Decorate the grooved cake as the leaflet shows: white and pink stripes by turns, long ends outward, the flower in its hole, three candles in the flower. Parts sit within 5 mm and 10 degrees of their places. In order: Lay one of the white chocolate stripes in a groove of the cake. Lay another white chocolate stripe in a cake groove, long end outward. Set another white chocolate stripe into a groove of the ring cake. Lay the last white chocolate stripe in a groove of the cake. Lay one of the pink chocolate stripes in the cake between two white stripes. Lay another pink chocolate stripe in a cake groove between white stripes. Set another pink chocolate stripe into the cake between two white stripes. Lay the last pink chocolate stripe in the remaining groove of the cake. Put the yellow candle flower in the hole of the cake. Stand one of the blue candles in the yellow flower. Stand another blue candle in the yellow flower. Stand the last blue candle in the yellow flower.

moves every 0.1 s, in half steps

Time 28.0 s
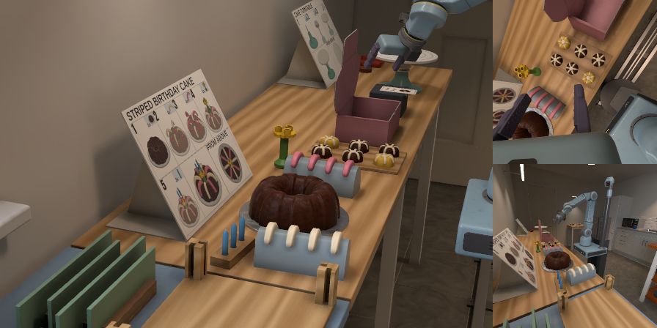C521 R599624760473584548594510534072e682547711

hold
B500505500
B500517500
B500530500
B500535500
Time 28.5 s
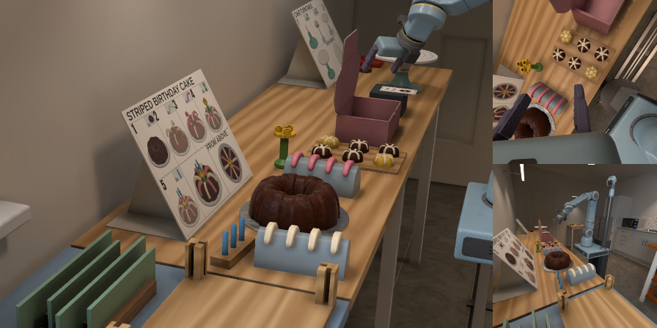C521 R596624752473584548594510534072e680547704

B500527500
hold
hold
hold
hold
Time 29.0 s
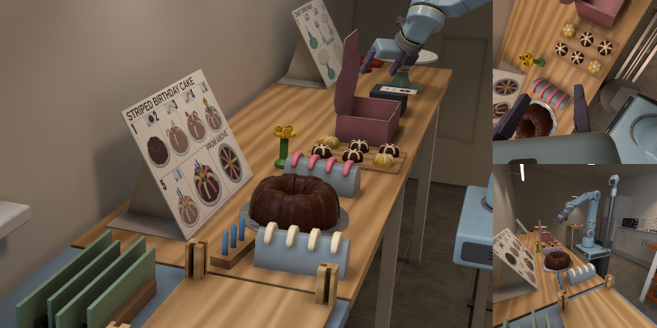C521 R594624747473584548594510534072e678547698

hold
hold
hold
R499500498500502500500
R496504493500508500500
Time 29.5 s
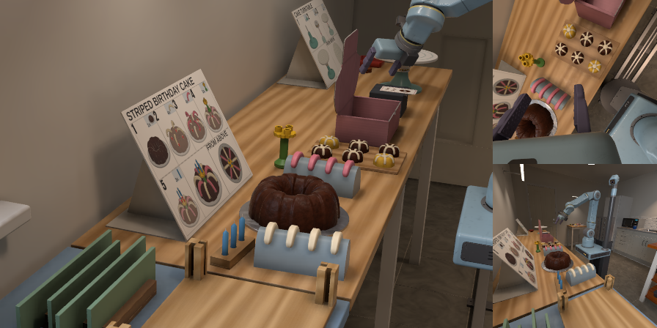C521 R594624747474584548594510532072e678547698

R489506484500516500500
R481512470499528498500
R476516457498540499500
R469520446496548499500
R468520442491552498500
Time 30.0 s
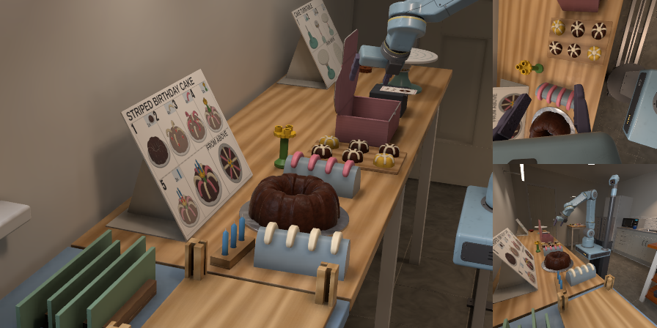C521 R588628736492585552600510498072e666546701

R468522442487554499500
R468522442485552500500
R465522441484552502500
R465522441483552505460
R465522441481550507460
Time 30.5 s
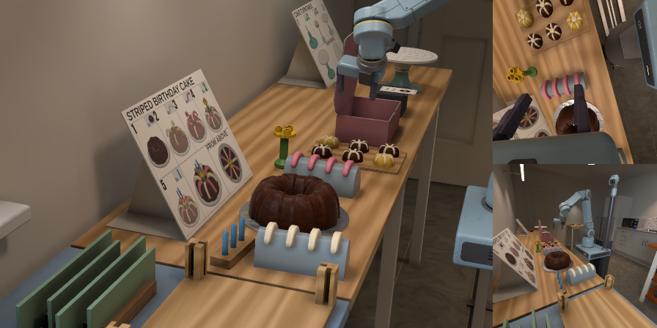C521 R579633720513592537586508450066e646549706

R465522441482550509460
R465522439484552511465
R463520442485550512500
R463520440487550514500
R463520440489552511500
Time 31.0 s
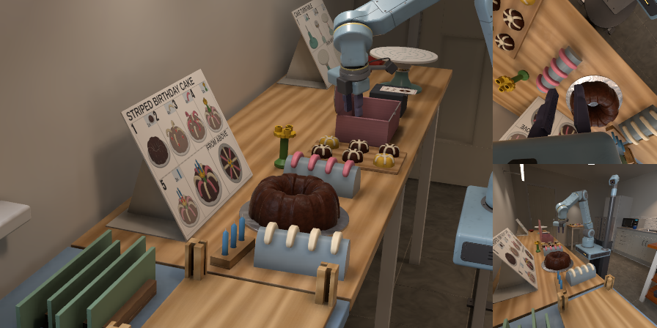C521 R569639704516597517552507415026e634553707

R461522440492554508500
R459522443494554508500
R461520440498554507500
R462520438499554502500
R463522440498554499500
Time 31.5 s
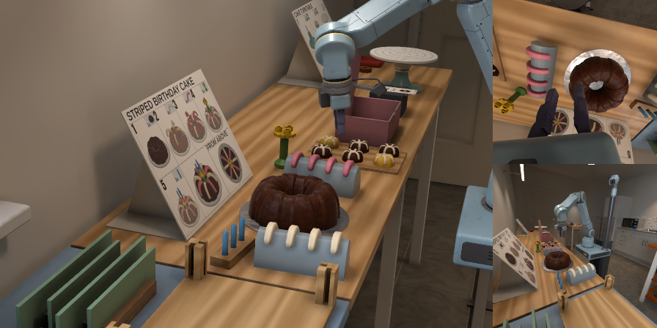C521 R558645687517598505503505400026e622558704

R463522442496554495500
R463520440495554491500
R465520439494552487500
R465520441493550483500
R466518443491550482500
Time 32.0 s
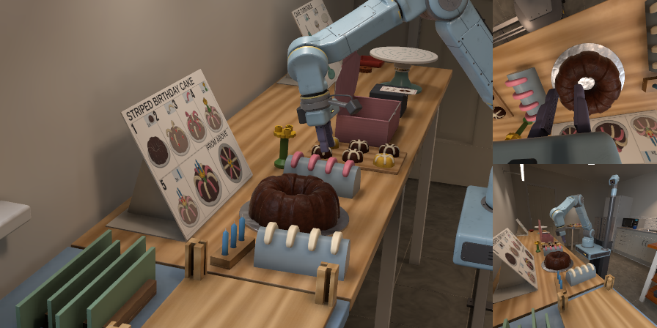C521 R548650671527596490455504411026e608568698

R465518441487550483500
R466518443485550483500
R466516443483548484500
R465516441479548485500
R465516441478548487500
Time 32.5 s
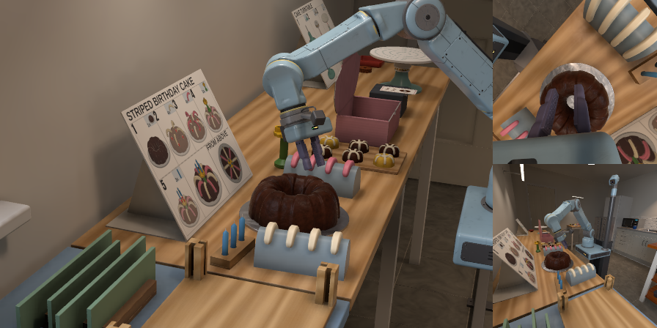C521 R539655655531587462420503441026e596578695

R464516444478548489500
R461516442479548491500
R459516441478550494500
R459518443479550498500
R458518443481552499500
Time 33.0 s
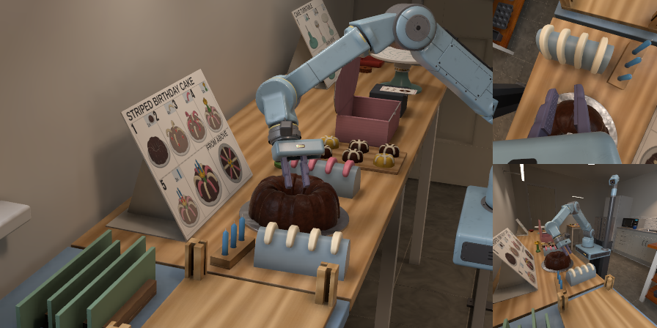C521 R528660638512576436401501483026e591584694

R458520443484552500500
R458522445488550503500
R465520454493542504500
R471518462495534504500
R482516478497522503500
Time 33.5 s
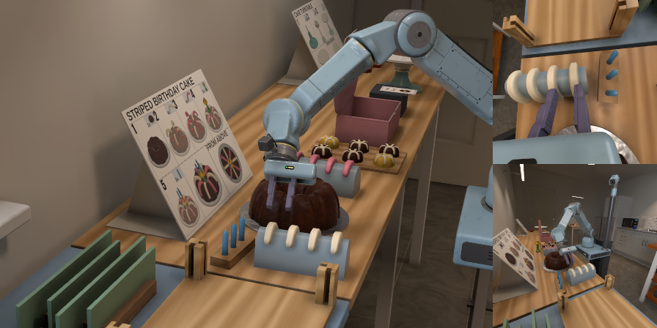C521 R518665626485570430402501522026e590586688

R491510490499510502500
hold
hold
hold
R500500508500502500500
R502498516
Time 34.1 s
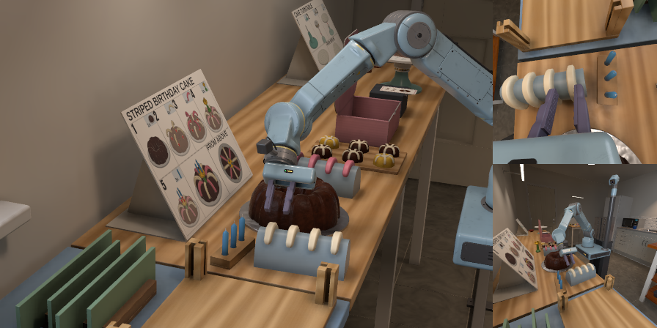C521 R518666625482569430403500525026e590586687

R501498520502504499500
R501498518
R501498510500502500500
hold
hold
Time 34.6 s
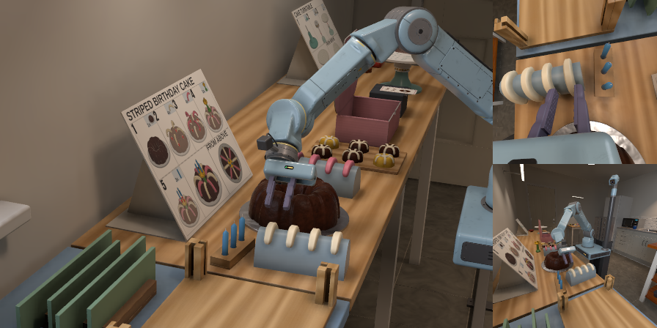C521 R518666629481570431404500527026e591585689

hold
R499508496499500498500
R498516494
R497528490
R497532488
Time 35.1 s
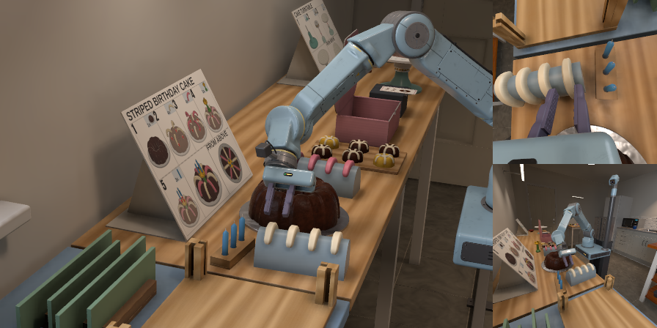C521 R518670627481570431404501527026e590587689

R499532488
R500526492
R503518495
R503512497
hold
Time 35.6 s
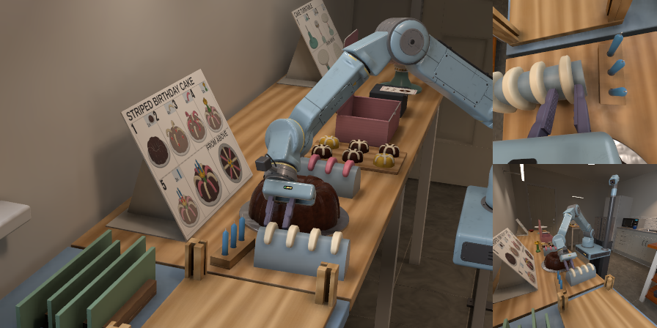C521 R518675626481570431404501527026e587591688

hold
hold
R500500500500500500488
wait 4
R500500500500500500497
hold
hold
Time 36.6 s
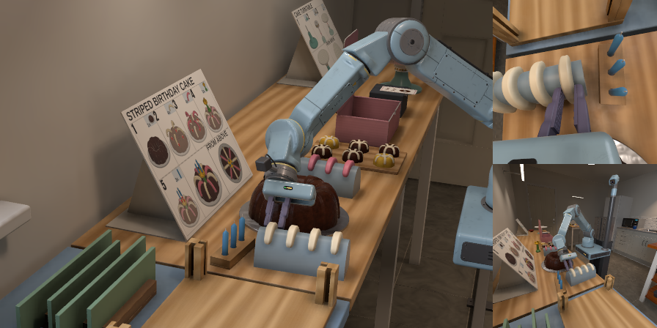C521 R518676626481570431404501527016e587591688

R500490500
R501478502
R502468508
R504464515
R509460535
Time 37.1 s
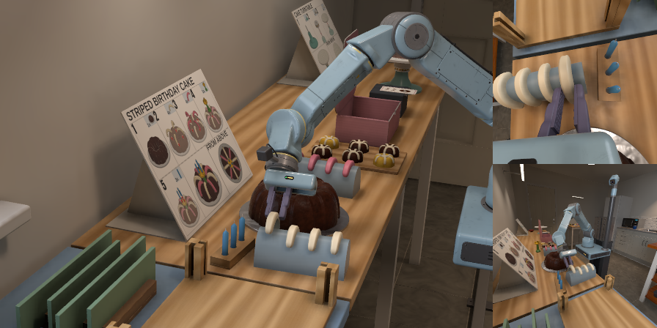C521 R519669627481569431404501527016e590587689

R515458556
R522464579e527462555
R526474596
R528484602
R528490604
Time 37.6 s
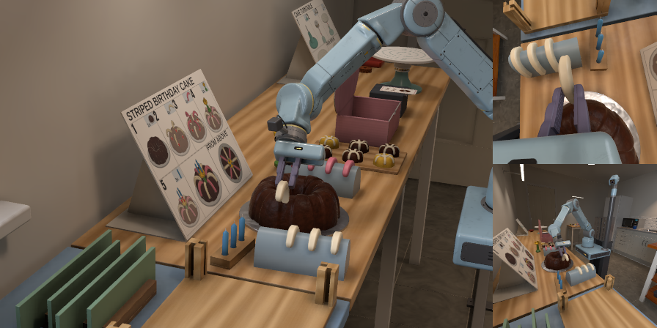C521 R525661649481569431404501527016e597577703

R528492604500498500500
R526494605
R529496606
R528496604
R528498602
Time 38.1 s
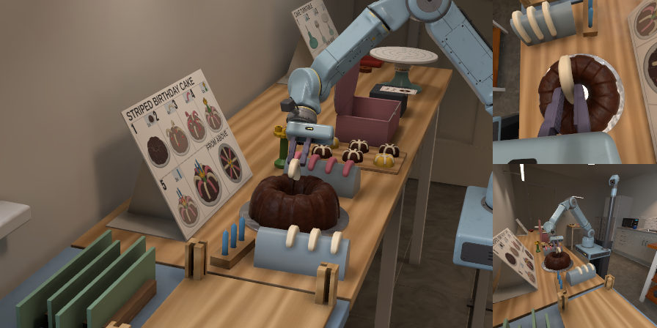C521 R532659678481569430404501527016e605572717

R525502601
R521508583
R516514558
R508514531
R503510512
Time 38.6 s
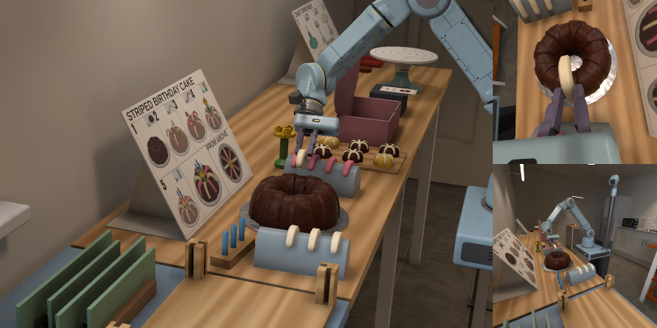C521 R537661697481569430404501527016e608572727

R501506502
R500502500
hold
hold
R502508501
R502520501
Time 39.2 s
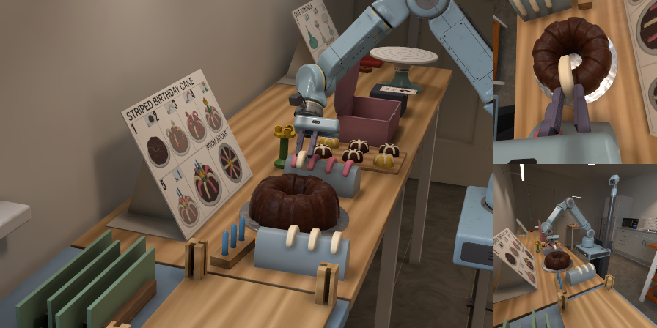C521 R538663698481569430404501527016e607572727

R504532501500502500500
R504540499
R501538498
R499530496
R499522498
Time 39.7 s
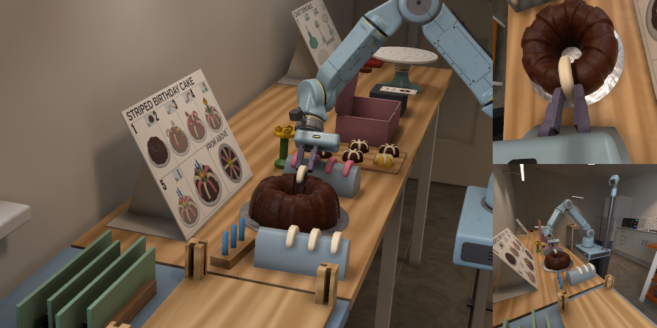C521 R538672697481569431404501527016e603576729

R499512498
R500506500
hold
R500500500
hold
R500500500502502501507
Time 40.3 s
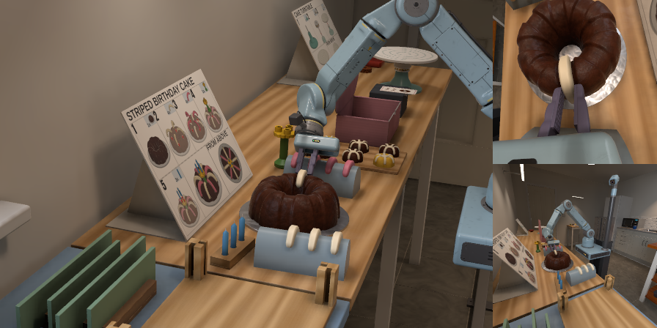C521 R538674697481569431404501527016e602577730

hold
R500500500500500500500
hold
hold
hold
R498492501
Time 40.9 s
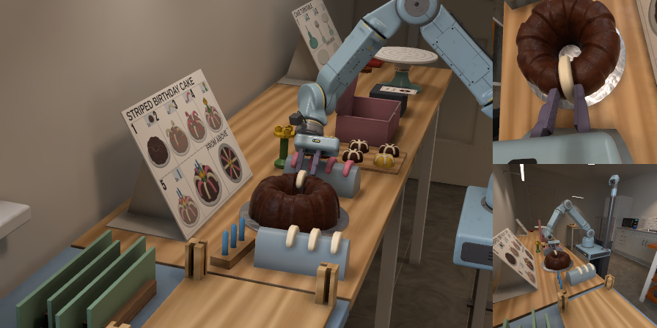C521 R538674697480570431404500528023e603577729

R496482499
R496472485
R494468464502500499500
R492472432504500499500
R486482404506500498503
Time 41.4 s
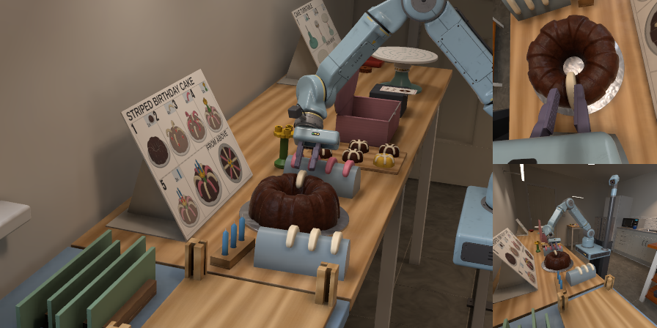C521 R537667689480571432404500528023e604573723

R485488392506500498500
R485490390506500498500
R488492394506500498500
R487492392506500498500
R485494392506500498500
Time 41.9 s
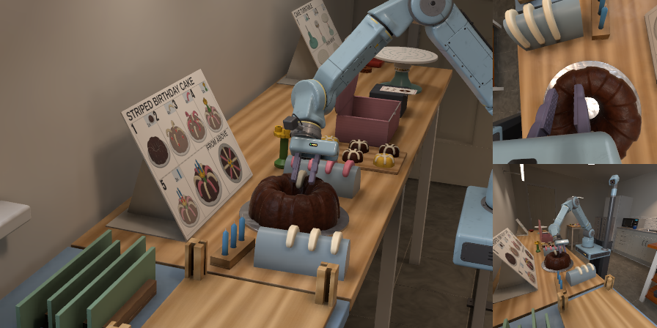C521 R533664660482575436404500528026e602572705

R485494392506500498500
R487496392506500498500
R488498395506500500500
R487502408504500499500
R491506428502500499500
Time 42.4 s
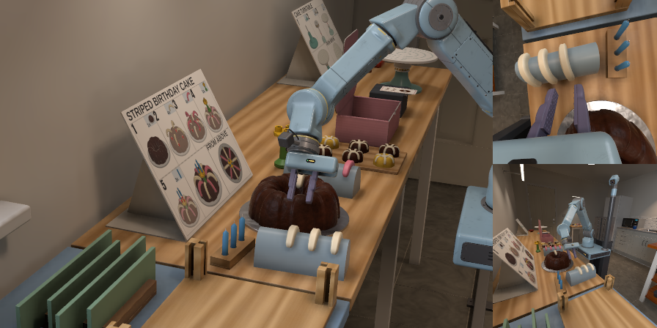C521 R529664631483579440404500528026e600576685

R495506458502500499500
R497504482
R498504494
hold
hold
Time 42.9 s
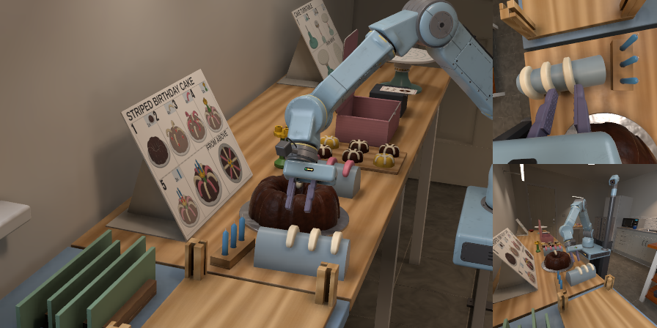C521 R528665625483579441404500528026e599579681

hold
hold
R500506500
R499516498
R498526494498500501500
R497534490
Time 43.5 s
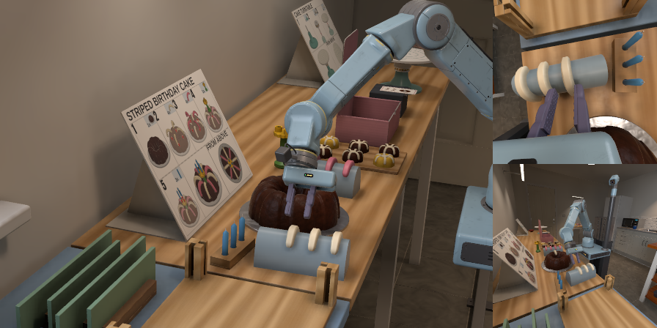C521 R528669624483579440404500528026e597580681

R497534490
R499526490
R502516493
R503510495
hold
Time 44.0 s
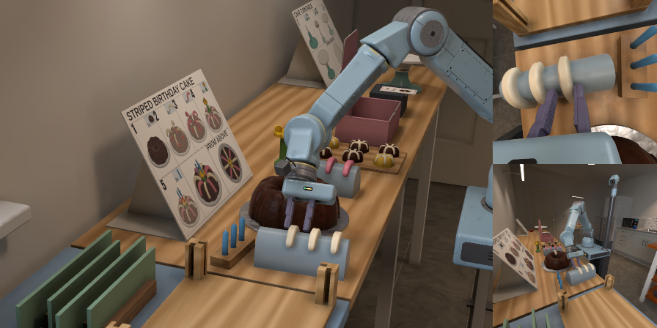C521 R528675622483579440404500528026e595584680

R502500499
R502500499500500500487
R500500500
hold
hold
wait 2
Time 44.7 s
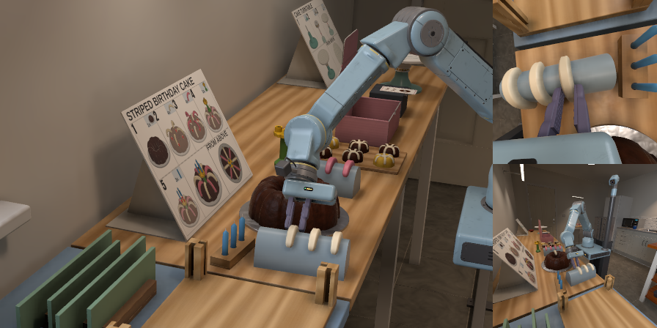C521 R528675622483579440404500528016e595584680

R501490502
R501480504
R505474509500506500500
R509476516500514500500
R517478531500528500500
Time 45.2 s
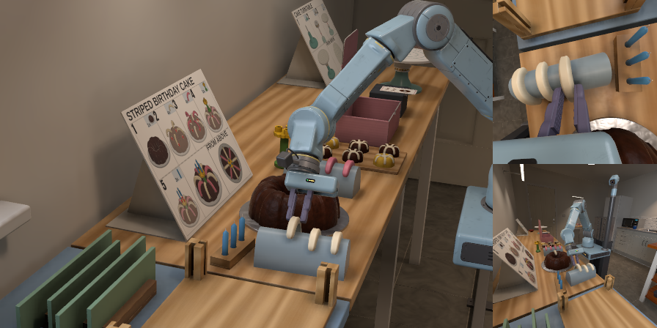C521 R529670624480578441405500532016e598579681

R525482545500542500500
R529484552500550500500e545452527
R531486554502552499500
R529488552502548499500
R527490546500544500500
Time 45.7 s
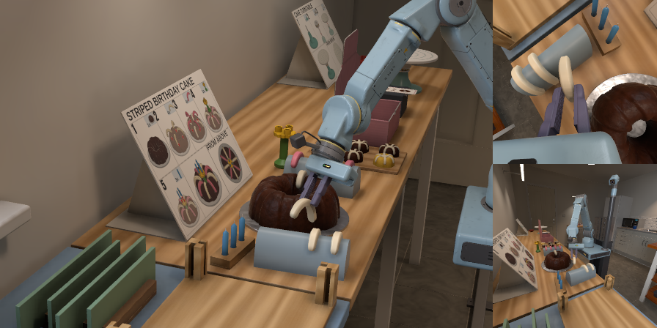C521 R537665637457579456428500570016e610568687

R519494538500534500500e501490570
R514496529500526500500e491500567
R516494529500526500500e499498550
R522492534500532500500e515488525
R526490543500542500500e530480504
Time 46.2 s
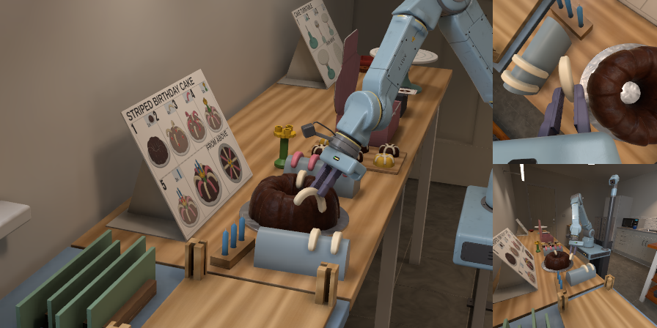C521 R542664647446579471452500588016e611565702

R530490550500548500500
R532490556500552500500
R534490557500552500500
R534492557502552499500
R534492555502550499500
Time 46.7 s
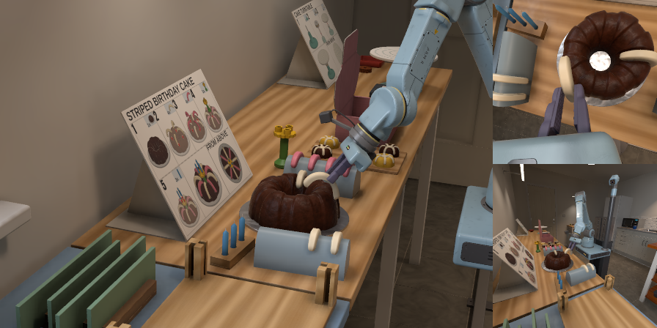C521 R551661662438579499498500600016e622559699

R529496546499544498500
R523498537499534498500
R516500527500524500500
R508500514500514500500
R504502505
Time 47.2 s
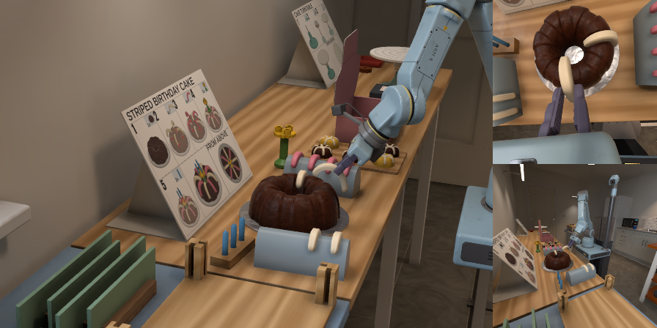C521 R556660671441579516527500596016e626557696

R501502502500502500500
hold
hold
R498510501
R497522503501502502500
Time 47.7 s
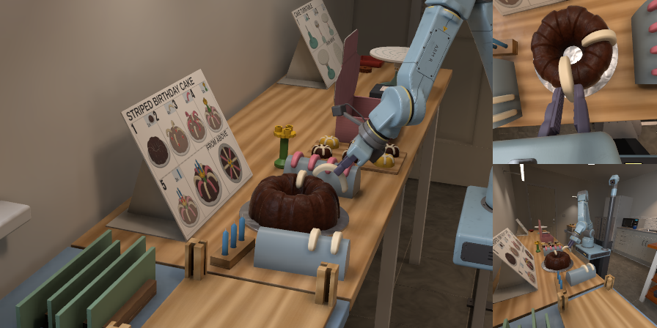C521 R556661671441579517528500596016e625557696

R495536504
R496544501500502500500
R496542501
R496532501
R496522501
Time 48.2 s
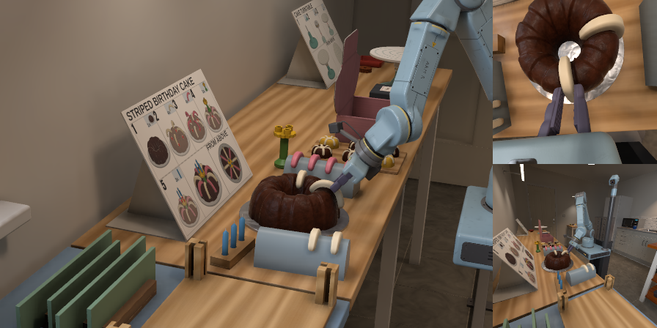C521 R555671672441579518529500596016e616562694

R496514501
hold
hold
R500500500500500500510
R500500500500500500507
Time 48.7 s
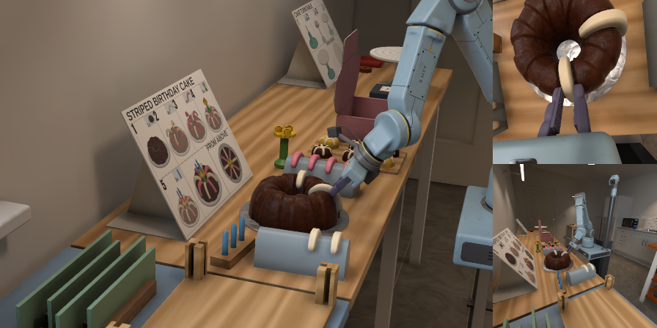C521 R555673672441579518529500596017e614563694

hold
hold
hold
hold
R501492502
R501484502500498500500
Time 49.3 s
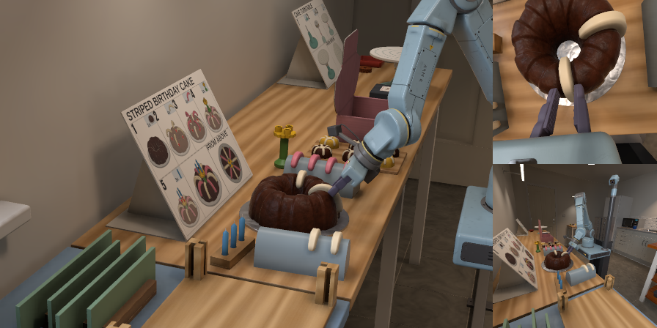C521 R555672672441579518529500596024e615563694

R499478488500486500500
R495480468500472500500
R491484453500460500500e504496515
R491488444500452500503e497500519
R491492442500450500500
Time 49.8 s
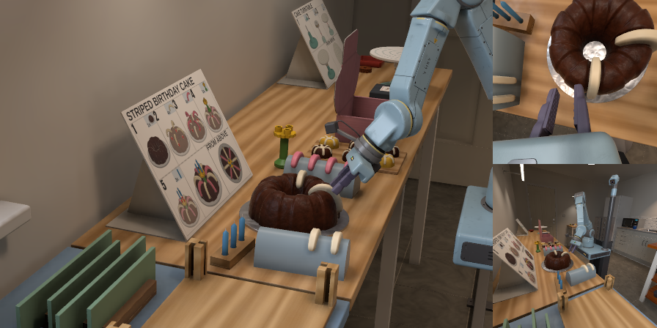C521 R553667661438579498496500600026e617561698

R491492438498448501500
R491492438498448501500
R494492439500448500500
R496494441500450500500
R492494442500450500500
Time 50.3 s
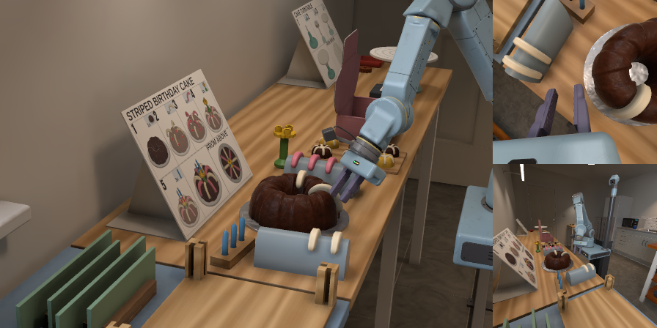C521 R551666645447579469450500586027e614563700

R492494442500448500500
R496494439500450500500
R496494441500450500500
R496496441500450500500
R495498445500452500500
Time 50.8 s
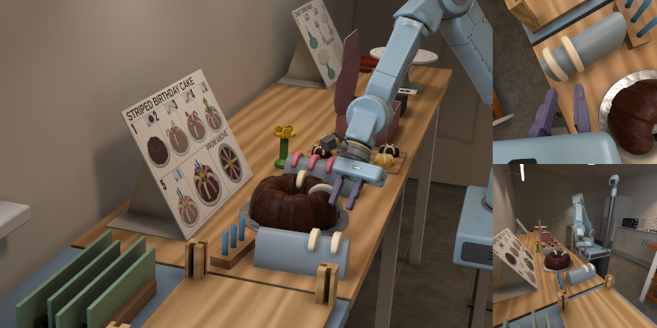C521 R550664629467579448415500553027e610566696

R495500450499454498500
R497500457498462499500
R499504467498472501500
R499504480500484500500
R499504488500492500500
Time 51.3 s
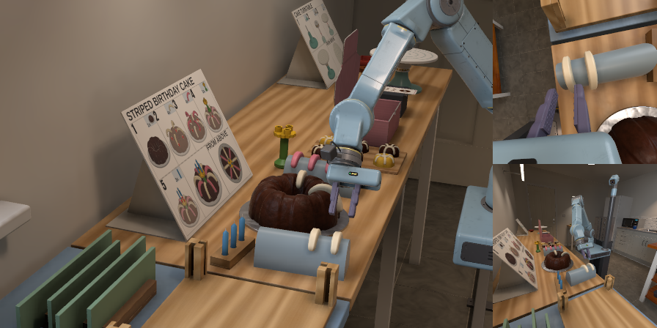C521 R550665620483579441404500529027e604571692

R499502496
hold
hold
hold
R499508498
R501516496502500499500
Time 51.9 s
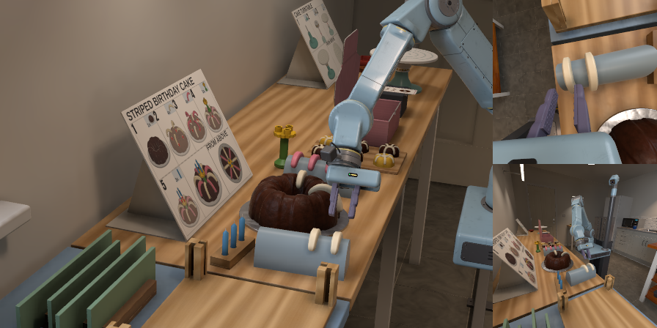C521 R549666619483578440404500528027e603572692

R500528492
R497534490
R497532490
R500524492
R504516493
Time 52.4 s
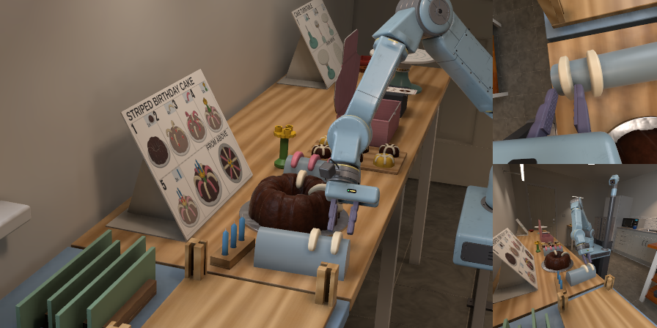C521 R549673617483579441404500528027e598577690

R503510495
R501504498
hold
R500500500500500500487
hold
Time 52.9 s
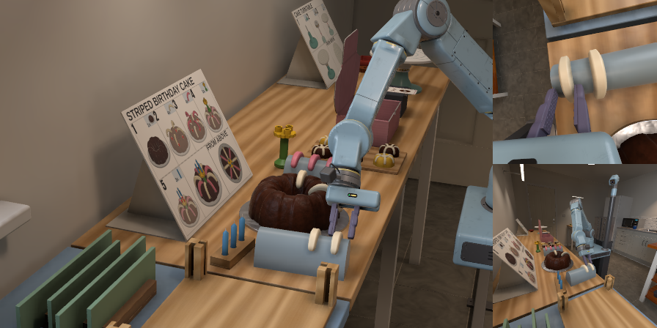C521 R550675616483579441404500528026e597578690

hold
hold
hold
hold
R501488502500500500497
R501478504500498500497
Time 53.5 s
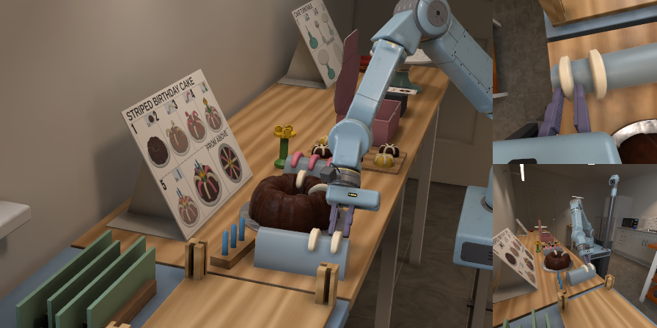C521 R550674616483579441404500528016e598577690

R502472506500490500497
R498474509502482499497
R495478514504468499497
R496484516508454500497
R493490521513450501500e484516500
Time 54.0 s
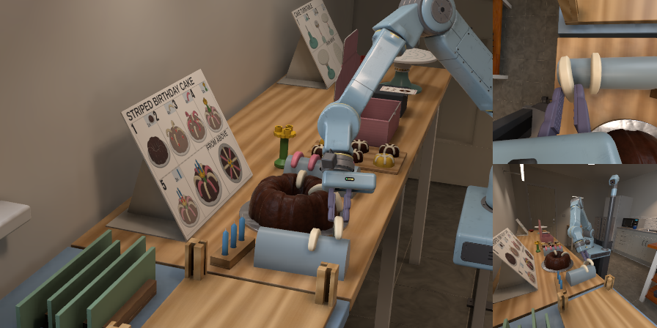C521 R549667619498581441400500504016e599576691

R493492521517450502497
R492494523521450502497
R491496521522450504497
R491496521523450508497
R491498521524452510497
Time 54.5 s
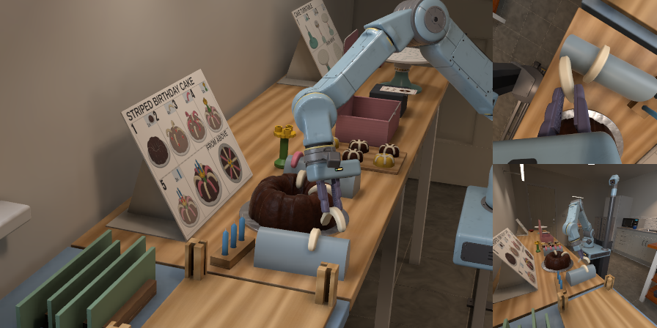C521 R547666625518591462410500457016e596580686

R491498519522452513500
R487496520519452516500
R487496522517450516500
R487498522514450515497
R487498520512450513500
